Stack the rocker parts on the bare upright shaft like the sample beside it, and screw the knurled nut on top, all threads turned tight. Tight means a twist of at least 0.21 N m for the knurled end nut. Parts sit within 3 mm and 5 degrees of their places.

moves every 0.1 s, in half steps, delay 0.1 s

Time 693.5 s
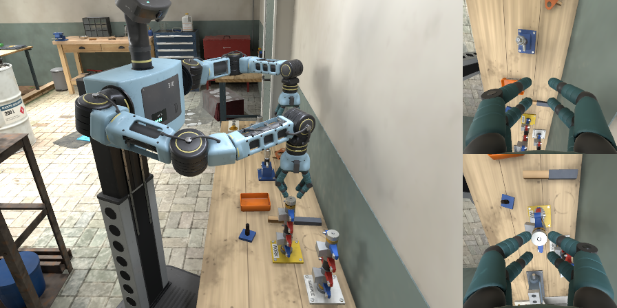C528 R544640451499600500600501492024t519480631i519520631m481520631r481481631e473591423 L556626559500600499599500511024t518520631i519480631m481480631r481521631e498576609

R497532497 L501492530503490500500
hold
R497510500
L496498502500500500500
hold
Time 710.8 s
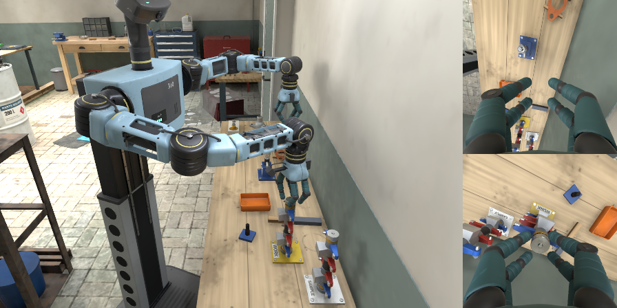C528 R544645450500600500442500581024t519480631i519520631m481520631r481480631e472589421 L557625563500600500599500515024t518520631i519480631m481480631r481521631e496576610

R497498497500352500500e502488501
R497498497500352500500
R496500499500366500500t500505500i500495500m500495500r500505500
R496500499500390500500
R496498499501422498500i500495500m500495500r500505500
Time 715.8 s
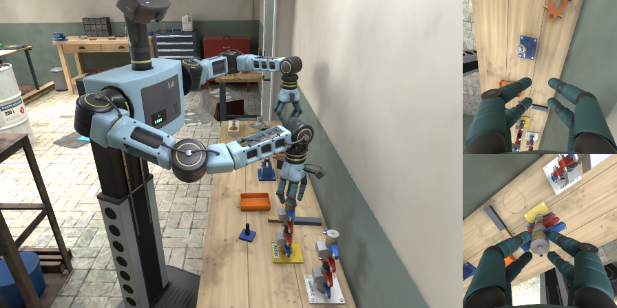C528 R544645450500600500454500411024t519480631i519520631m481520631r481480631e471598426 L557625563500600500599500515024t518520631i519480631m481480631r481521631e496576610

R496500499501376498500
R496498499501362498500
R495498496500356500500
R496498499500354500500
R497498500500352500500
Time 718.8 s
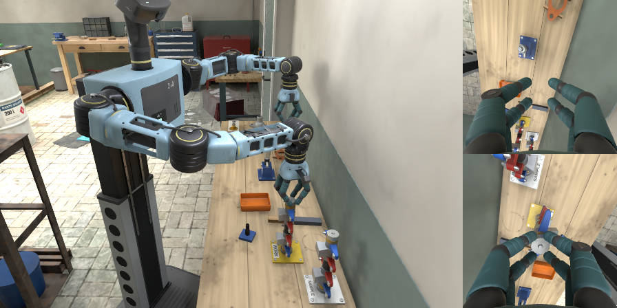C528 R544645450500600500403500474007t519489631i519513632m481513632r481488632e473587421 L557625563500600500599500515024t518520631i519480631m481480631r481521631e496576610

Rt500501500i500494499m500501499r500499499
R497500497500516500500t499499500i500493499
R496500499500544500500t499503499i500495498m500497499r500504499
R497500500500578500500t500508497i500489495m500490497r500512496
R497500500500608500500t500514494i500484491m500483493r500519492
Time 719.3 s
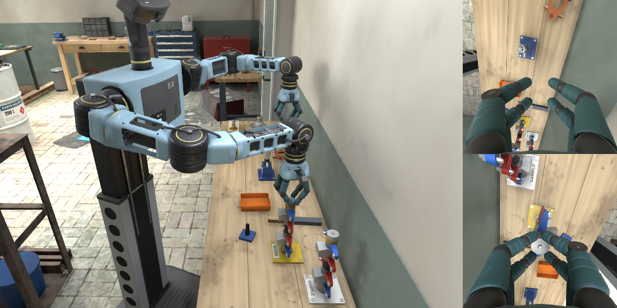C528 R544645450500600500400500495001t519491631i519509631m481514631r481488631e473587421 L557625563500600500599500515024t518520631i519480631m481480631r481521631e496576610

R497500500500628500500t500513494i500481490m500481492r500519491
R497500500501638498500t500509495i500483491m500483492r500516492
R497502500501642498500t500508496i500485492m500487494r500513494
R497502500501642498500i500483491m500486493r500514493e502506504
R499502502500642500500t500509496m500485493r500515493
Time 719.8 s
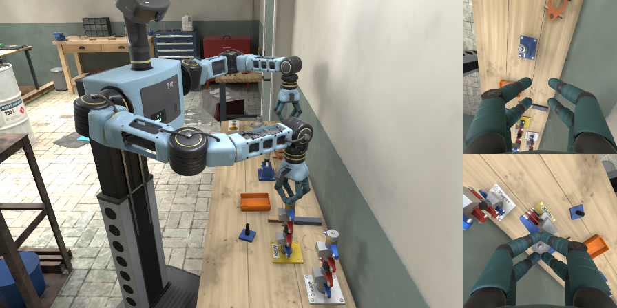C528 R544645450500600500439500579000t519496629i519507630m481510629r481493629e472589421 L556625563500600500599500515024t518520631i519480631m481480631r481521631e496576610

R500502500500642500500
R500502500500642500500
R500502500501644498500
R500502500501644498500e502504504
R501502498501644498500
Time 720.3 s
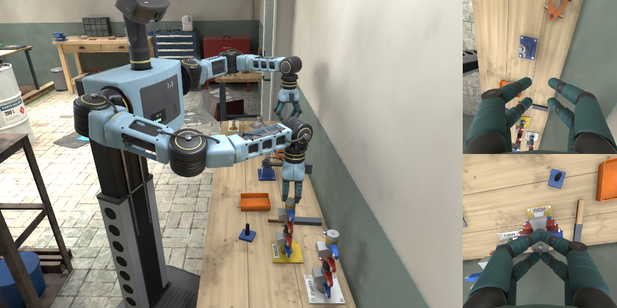C528 R543645450500600499536501593000t519496629i519507630m481509629r481493629e472591422 L556625563500600500599500515024t518520631i519480631m481480631r481521631e496576610

R501502498501642498500
R501502498501642498500
R501502498501642498500i500483491
R500502497501642498500
R500502497501644498500
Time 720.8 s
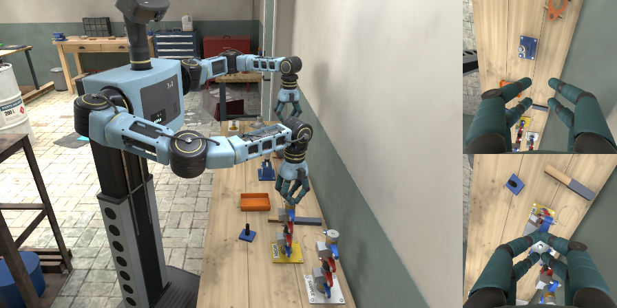C528 R543645450500600499598500518000t519496629i519507630m481509629r481493630e472593423 L556625563500600500599500515024t518520631i519480631m481480631r481521631e496576610

R500502497501644498500e500508506
R500502497501644498500
R500502497501642498500
R500502497501642498500
R498502496501642498500
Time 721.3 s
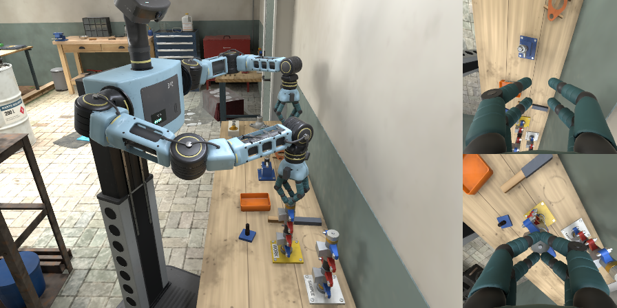C528 R544645451499600500566500425000t519496629i519507630m481509629r481493630e472595424 L557625563500600500599500515024t518520631i519480631m481480631r481521631e496576610

R498502496500644497500e500510506
R498502496498644499500
R498502496498632499500r500515492
R498502496501610498500
R498502496501578498500
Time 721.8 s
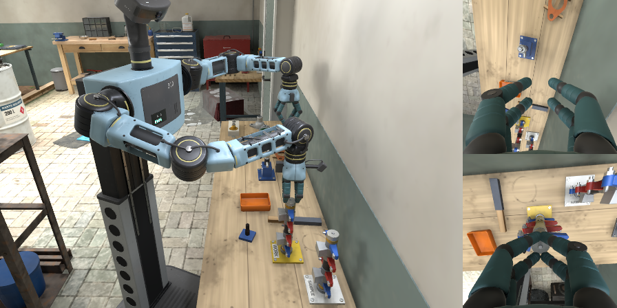C528 R544645450500600500477500403000t519496629i519506630m481509629r481493629e472597425 L557625563500600500599500515024t518520631i519480631m481480631r481521631e496576610

hold
R497502497498520499500
hold
hold
R497502497500504500500
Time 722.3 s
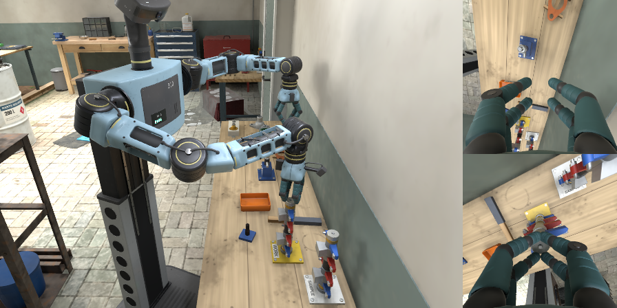C528 R544645450500600500460500409000t519496629i519506630m481509629r481493629e471598426 L557625563500600500599500515024t518520631i519480631m481480631r481521631e496576610

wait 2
R497500497m500486493
Rt499501498i500493495m500494496r500506496
R497498497t499486501i500510500m500510500r500490500
R497492497t500478502i500523501m500520502r500478502
R497470497t500479502i500526502m500523502r500475502
R494448498t500484501
R480430499500496500500t500492500i500509500m500508500r500491500
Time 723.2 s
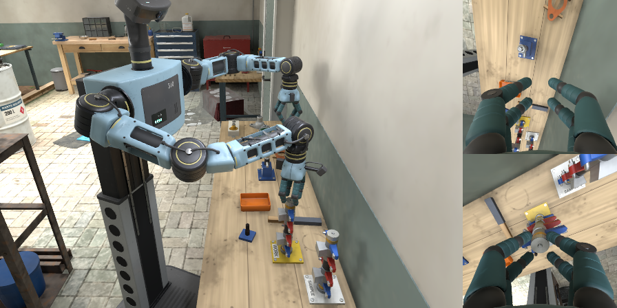C528 R544644450500600500459500409028t519477631i519522631m481523631r481478631e471597426 L557625563500600500599500515024t518520631i519480631m481480631r481521631e496576610

R462426499500490500500m500502500e492486467
R433438498500482500500e479498445
R412452495500476500500r500501500e466500426
R396464495500472500500e457500418
R390470495500472503500e454484415
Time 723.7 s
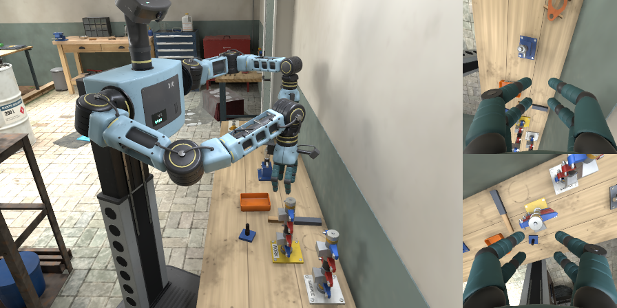C528 R534630450501600500468500405045t519469631i519531631m481531631r481469631e467596413 L557625563500600500599500515024t518520631i519480631m481480631r481521631e496576610

R400476496500474503500e461478429
R418482498500478503500e468476446
R446488498e479482466
hold
R489498498
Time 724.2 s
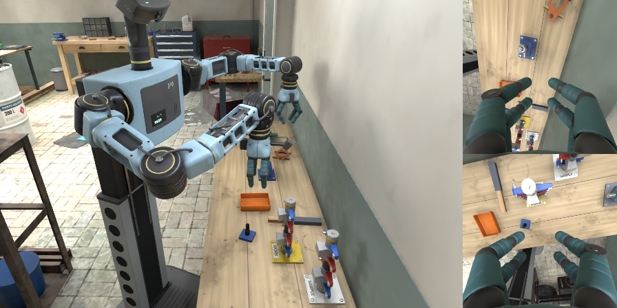C528 R517625449502600499483500402045t519469631i519531631m481531631r481470631e460592402 L557625563500600500599500515024t518520631i519480631m481480631r481521631e496576610

hold
R496500499
hold
hold
hold
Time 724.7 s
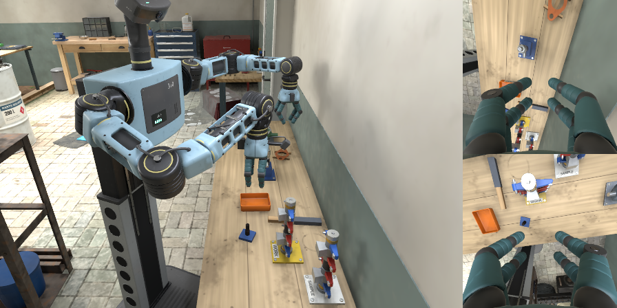C528 R516625449501600500483500401045t519469631i519531631m481531631r481470631e460592401 L557625563500600500599500515024t518520631i519480631m481480631r481521631e496576610

hold
hold
hold
hold
hold
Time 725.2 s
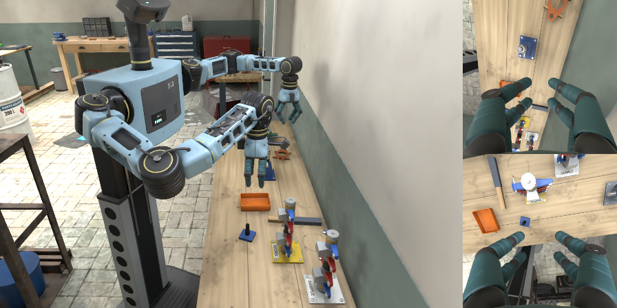C528 R516625449501600500483500401045t519469631i519531631m481531631r481470631e460592402 L557625563500600500599500515024t518520631i519480631m481480631r481521631e496576610

done
